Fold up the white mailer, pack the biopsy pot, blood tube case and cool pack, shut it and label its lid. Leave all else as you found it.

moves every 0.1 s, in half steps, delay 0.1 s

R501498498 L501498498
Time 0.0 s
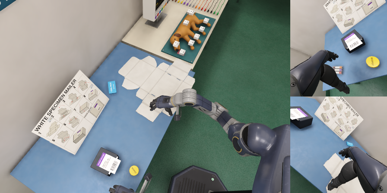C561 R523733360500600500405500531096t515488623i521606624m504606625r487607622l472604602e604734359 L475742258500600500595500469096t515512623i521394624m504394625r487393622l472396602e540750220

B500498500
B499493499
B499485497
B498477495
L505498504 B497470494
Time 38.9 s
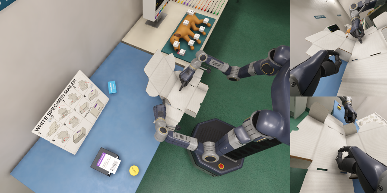C561 R573778435495600495425493434000t533578595i528609622m505540564r490538558l478537555e661761446 L527770383501586552499552414000t533422595i528392622m506460564r490462559l478462555e592759309

Ri498482504 L507528568480496499500i501496499
L499534548487498500500
Ri498483504 L498524524493498502500
hold
L502500501500500500500
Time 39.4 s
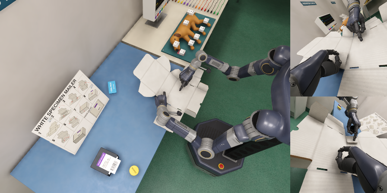C561 R573778436495600495425493434000t533578595i529609622m505540564r490538558l478537555e661761446 L529776398500593538501538407000t533422595i530388621m506460564r490462559l478462555e588758313

Ri497483504
hold
L501498496i499501500
L502480476507502501500
L501464452514502501500i499502500
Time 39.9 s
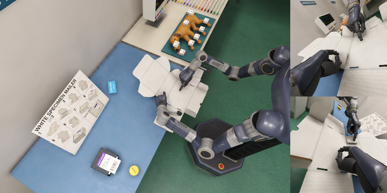C561 R573778436495600495425493434000t533578595i529609622m505540564r490538558l478537555e661761446 L529775397500592538501538408000t533422595i529388621m506460564r490462559l478462555e588758313

Ri497483504 L491472423524504499500i499502500
L482480408530506498500
L485454418520504498500i500500501
Ri498484504 L494424444505504494500e476478473
L510422485488508477500
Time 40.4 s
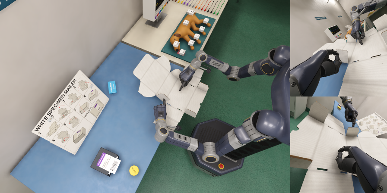C561 R573778435495600495425493434000t533578595i528609622m505540564r490538558l478537555e661761446 L527766379501583555498555417000t533422595i528390621m506460564r490462559l478462555e592759308

L522440521475514461500
L528456541470516455500
L530466548470516452500
L531472551470516452500
L531472551470516452500
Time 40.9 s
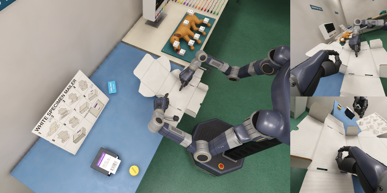C561 R573778436495600495425493434000t533578595i529609621m505540564r490538558l478537555e661761446 L533751382536586535503537407000t533422595i528390622m506460564r490462559l478462555e575746308

L532474549470516452500
Ri497485504 L532476549471514453500
L528478541476512460500e470454553
L521484531481510469500
L513492516490506484500
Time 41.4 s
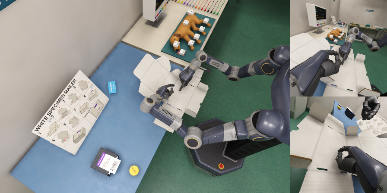C561 R573778436495600495425493434000t533578595i529610621m505540564r490538558l478537555e661761446 L543742394576565504499507400000t533422595i528390622m506460564r490462559l478462555e562731325

hold
hold
hold
Lt501499500i500498499m500500501
Lt509494497i500490495m500503515r500502504l500501501
Lt518487494i499478486m499480551r499497534l500502515
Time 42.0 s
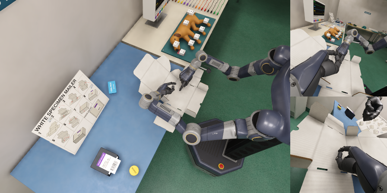C561 R573778436495600495425493434000t533578595i529610621m505540564r490538558l478537555e661761446 L545742395579561501497504400000t533422595i528390622m506460564r490462559l478462555e562730326

Ri498485504 Lt520482487i498474481m499425558r495457561l493482544
Lt515480481i498481485m499392525r493399538l484435543
Lt506485484m500413492r494402507l479416514
Lt500491489i500494493r497441482l487437489
Lt498498498m500489491l498476486
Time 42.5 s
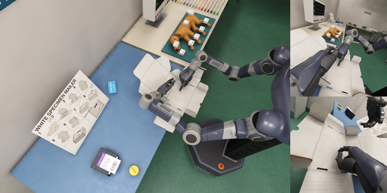C561 R573778436495600495425493434000t533578595i529610621m505540564r490538558l478537555e661761446 L545742395579562501497505400023t557397575i526360601m504358612r483368609l460393599e562730326

Lm500492492r499492492l502492493
L500514503t499500501r499493493l501495495
L499538504m500495495
L499560507r500498498
L499572507500500503500
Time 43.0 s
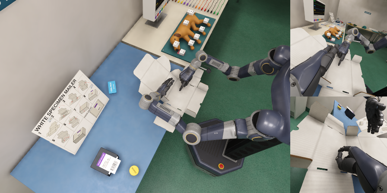C561 R573778436495600495425493434000t533578595i529610621m505540564r490538558l478537555e661761446 L544747396579562501497505400029t556396574i527357597m504347602r482355598l460378586e563732327

L501570506t501501500
L502560501500500503500
L513540497505502507500t500501500
L530516488510502510500t499500500
L541504482511502515500t500499500e530546454
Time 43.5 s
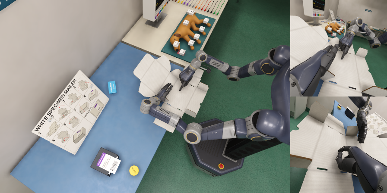C561 R573778436495600495425493434000t533578595i529610621m505540564r490538558l478537555e661761446 L546762397576565502496508400030t556397574i527357597m504346602r482355597l460377585e567739326

L546506481513504516500t499499500e532546454
L546510481513504513500t500499500
L545516483511504512500
L542522483511504512500
L540526483511504512500t501500500
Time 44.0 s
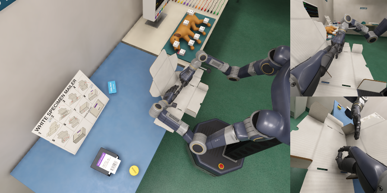C561 R573778436495600495425493434000t533578595i529610621m505540564r490538558l478537555e661761446 L557765392565576509491519402030t556396574i527357597m504346602r482355597l460377585e578751316

L537530486508502509500l500500499
L533532488506502508500t499500500
L523532491503502505500t501500500
L515532494500502500500t499500500l500499499
L511532496l500498499
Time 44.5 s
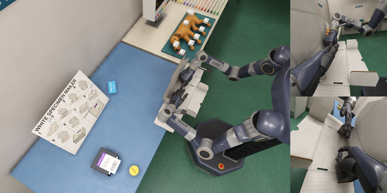C561 R573778436495600495425493434000t533578595i529610621m505540564r490538558l478537555e661761446 L564770389556582514486526405030t556396574i527357597m504346602r482355597l460377584e586757312

L509530495
Ll500501502
Ll500504505
hold
R507504495 Ll499503503
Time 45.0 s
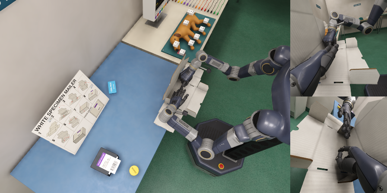C561 R573778436495600495425493434000t533578595i529610621m505540564r490538558l478537555e661761447 L564772390552584515484527405030t555396574i527357597m504346602r482355597l461376584e587757312

R511484483
R515454479508502494500i499486504 L509524495
R516422487i499491503e480476528
R515404497499504504500i501508498e482474532
R516400500491512514500i502510497
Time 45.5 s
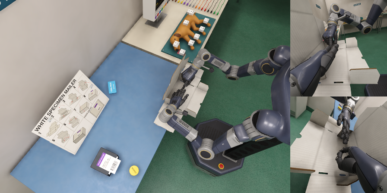C561 R576769433498600499424498435000t533578595i526595626m505540564r490538558l478537555e658759449 L564772390552584515484527405030t555396574i527357597m504346602r482355597l460378586e587757312

R517410496484522523500i502510497
R516426487478532533500i501508497
R503444477475536539500
R482456465477536541500
R456470456480534540500 Ll499500500
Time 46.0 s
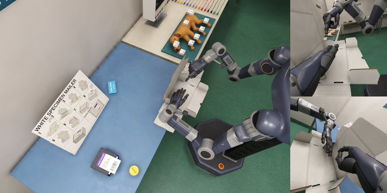C561 R578746430471595487416468456000t533578595i528608622m505540564r490538558l478537555e664763444 L564772390552584515484527405030t555396574i527357597m504346602r482355597l460378586e587757312

R431484449485530540500 Ll500500499
R420492462492522529500 Ll501500500
R421498492497512513500
R424500520500506500500
R428504534502502491500 Ll499501502
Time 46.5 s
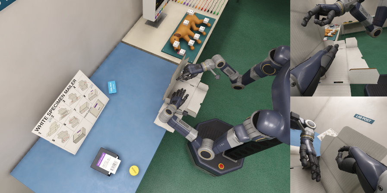C561 R558740422443581487421441482000t533578595i528609621m505540564r490538558l478537555e662765436 L564772389552584515484527405030t555396574i527357597m504346602r482355597l461377584e587757312

R435508535504500485500 Ll499501501
R445514532503500484500
R460514524502502488500 Ll499500500
R481506510502502494500 Ll500500501
R496502502 Ll500501501
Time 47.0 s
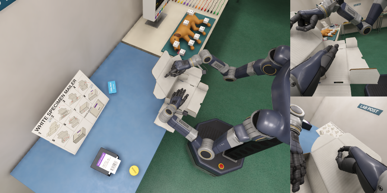C561 R544743430452587489415451481000t533578595i529608622m505540564r490538558l478537555e651758445 L564772390552584515484527405030t555396574i527357597m504346602r482355597l460376584e587757312

Ll500502502
Ll500504504
Ri498501500 Ll499500499
Re498504490 Ll499498497
Re494506479 Ll499497495
